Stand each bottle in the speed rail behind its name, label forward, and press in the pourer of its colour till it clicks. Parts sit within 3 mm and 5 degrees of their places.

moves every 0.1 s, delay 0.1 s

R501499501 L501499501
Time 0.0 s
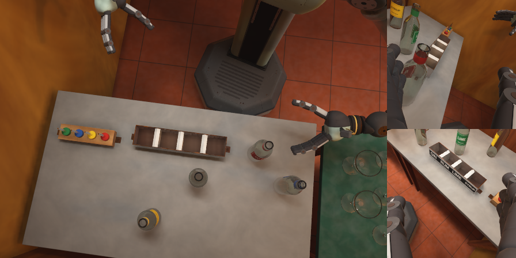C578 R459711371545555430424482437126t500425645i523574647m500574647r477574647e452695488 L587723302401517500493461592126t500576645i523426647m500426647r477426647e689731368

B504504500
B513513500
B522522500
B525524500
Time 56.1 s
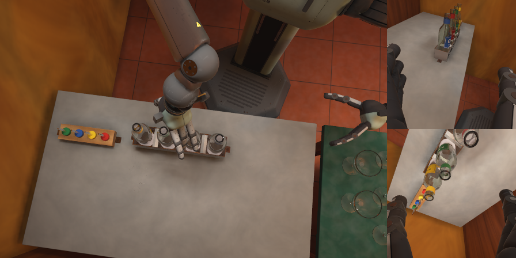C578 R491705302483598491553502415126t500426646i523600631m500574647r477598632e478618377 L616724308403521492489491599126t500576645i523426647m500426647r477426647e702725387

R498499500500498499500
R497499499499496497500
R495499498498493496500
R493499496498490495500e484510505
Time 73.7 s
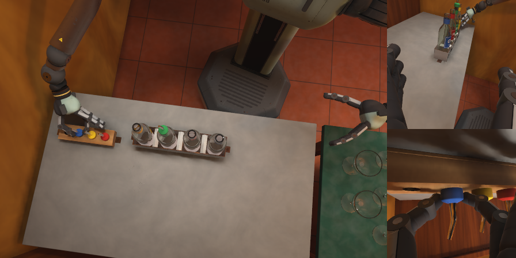C578 R400776309519564425597500525023t500480644i523592638m500520646r477596634e440692410 L615724308403521492489491599126t500576645i523426647m500426647r477426647e702724387

R502466501r500493504
R505455502r500493504e494472517
R510450502i500501499r500493504e495468520
R516449502r500493504e496474523
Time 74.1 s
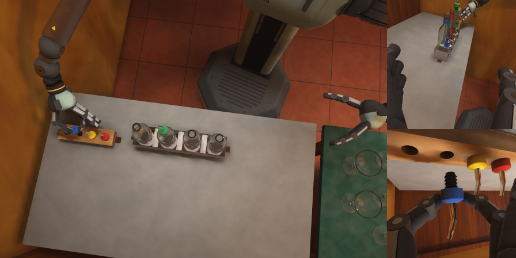C578 R401760309519564425597500524022t500480644i523587641m500520646r477588639e438684416 L615724308403521492489491599126t500576645i523426647m500426647r477426647e702724387

R522453502e497479523
R528455502500499500500i500503498r500494503e499483523
R532456501r500494503 Le500501498
R534460501e501492520
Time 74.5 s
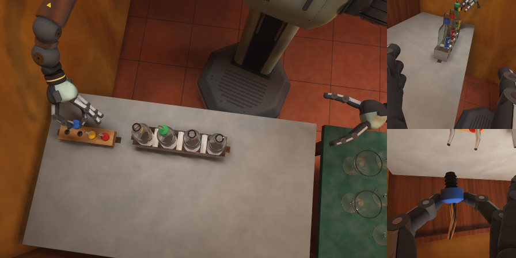C578 R413737310519564425597501525022t500480644i523585643m500520646r477580644e437673430 L615724308403521492490492599126t500576645i523426647m500426647r477426647e702724387

R537462501e503490517
R539462500500499499500
R541466500
R542468499
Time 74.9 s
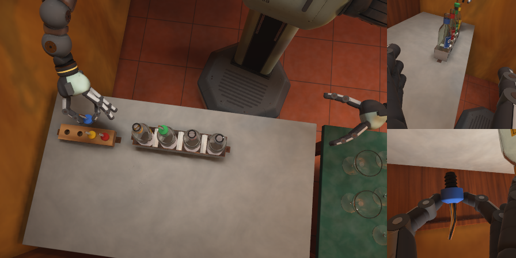C578 R427723310519564425597500525022t500480644i523586642m500520646r477578645e438670436 L615724308403521492489491599126t500576645i523426647m500426647r477426647e702725387

R543470499
R544472499
R546473499
R547475498
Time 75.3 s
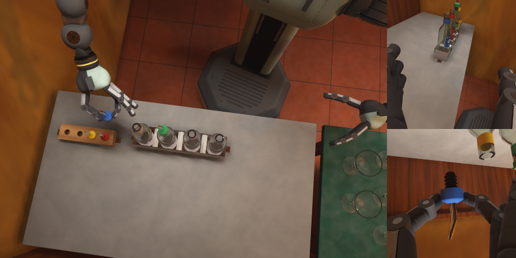C578 R446711309519564426597500525022t500480644i523586642m500520646r477578645e438668439 L615724308403521492489491599126t500576645i523426647m500426647r477426647e702725387

R548478497
R550482497
R550487496e499489485
R552491494e499487480
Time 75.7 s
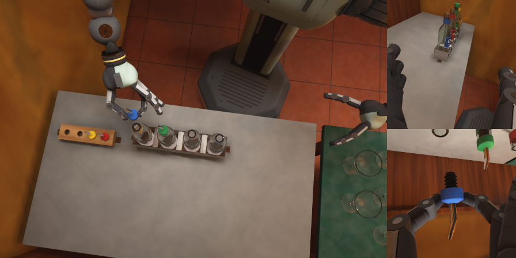C578 R468702308519564426597500525022t500480644i523586642m500520646r477577645e438666435 L615724308403521492489491599126t500576645i523426647m500426647r477426647e702725387

R552496494e500487475
R552502493e500490471
R552507492e502490465
R551511491e504490461
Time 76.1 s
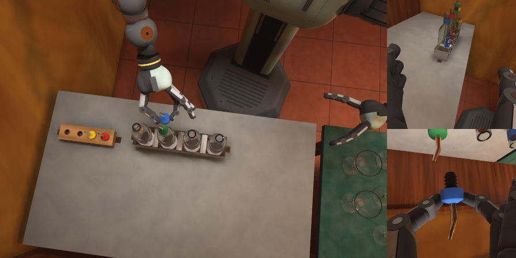C578 R490702305519564426597500525022t500480644i523586642m500520646r477577645e438660425 L615724308403521492489491599126t500576645i523426647m500426647r477426647e702725387

R549514491e506492458
R548518491e508494456
R547521491e512496452
R545523490500499500500e515500451
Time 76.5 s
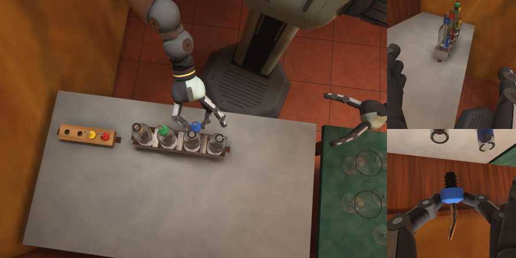C578 R512709300519564426597500525022t500480644i523586642m500520646r477577645e441656406 L615724308403521491489491599126t500576645i523426647m500426647r477426647e702725387

R540522491e516501456
R532519493
R521513496
R509505500
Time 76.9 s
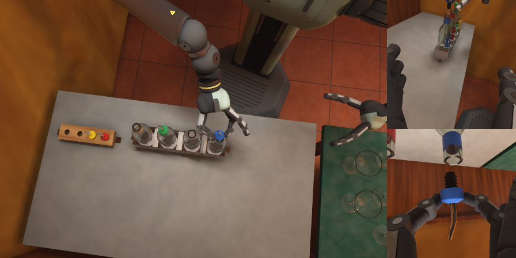C578 R528718296520564426597500526022t500480644i523586642m500520646r477577645e448656387 L616724308403521492489491599126t500576645i523426647m500426647r477426647e702725387

R501500502
hold
hold
hold
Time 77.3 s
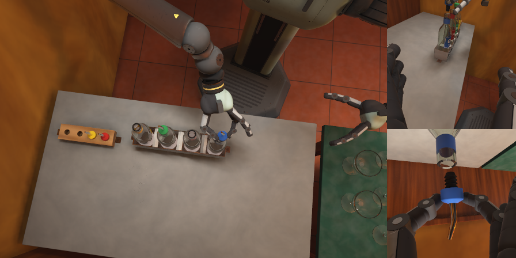C578 R529719296520564426597500526022t500480644i523586642m500520646r477577645e449657384 L616724308403521492489491599126t500576645i523426647m500426647r477426647e702725387

hold
R498500501
hold
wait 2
R498504502500499499500
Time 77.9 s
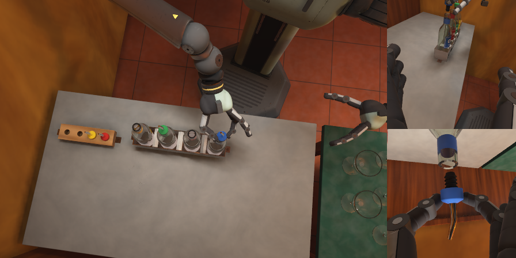C578 R529719296520564426597500526022t500480644i523586642m500520646r477577645e449657384 L616724308403521492489491599126t500576645i523426647m500426647r477426647e702725387

R496509503500498498500
R496513503
R498515502
R499514501
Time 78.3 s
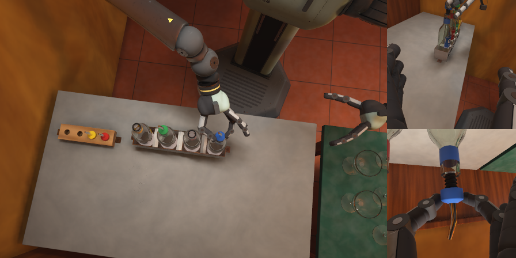C578 R528724297523564427596498528022t500480644i523586642m500520646r477577645e447661387 L615724308403521492489491599126t500576645i523426647m500426647r477426647e702725387

R500512501
R500509501
R499508501
R499510502
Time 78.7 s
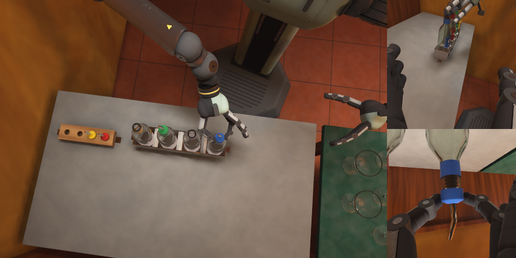C578 R528728296523563426596498528022t500480644i523586642m500520646r477577645e446665386 L616724308403521492489491599126t500576645i523426647m500426647r477426647e702725387

R499512501
R499515501
R499518501
hold
